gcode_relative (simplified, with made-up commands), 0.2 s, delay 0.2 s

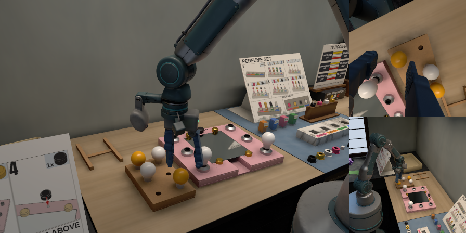R 392 292 107, 0 0 -100, 56 83 0, 62. Base. Camera -196 572 514, 83 -40 -39, -42 -91 4

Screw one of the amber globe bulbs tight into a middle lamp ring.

G91 G1 X1.9 Y0.0 Z-14.1
